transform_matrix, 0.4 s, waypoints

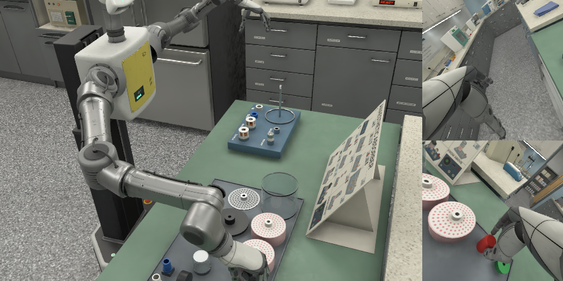R 714 -651 60, 0 0 -100, 99 15 0, 22, tips 14 24 134, 16 78 135, 7 47 80, -11 43 72. L 443 538 275, -1 0 -100, -93 -36 1, 104, tips 9 10 133, 25 -112 135, 7 -113 135, -11 -113 131. Base. Camera 888 -1304 954, -29 77 -56, 95 31 -7
right matrix: -0.152 0.988 -0.002 0.714 0.988 0.152 0.001 -0.651 0.001 -0.002 -1.000 0.060; gripper: 0.022; thumb: 0.014 0.024 0.134; index: 0.016 0.078 0.135; middle: 0.007 0.047 0.080; ring: -0.011 0.043 0.072
left matrix: 0.361 -0.933 -0.005 0.443 -0.933 -0.361 -0.004 0.538 0.002 0.007 -1.000 0.275; gripper: 0.104; thumb: 0.009 0.010 0.133; index: 0.025 -0.112 0.135; middle: 0.007 -0.113 0.135; ring: -0.011 -0.113 0.131
base: 0.000 0.000 0.000

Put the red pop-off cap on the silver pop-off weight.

right matrix: -0.152 0.988 0.000 0.713 0.988 0.152 0.001 -0.650 0.001 0.000 -1.000 0.052; gripper: 0.023; thumb: 0.014 0.023 0.134; index: 0.017 0.078 0.135; middle: 0.007 0.047 0.081
left matrix: 0.361 -0.933 -0.005 0.443 -0.933 -0.361 -0.005 0.538 0.003 0.007 -1.000 0.275
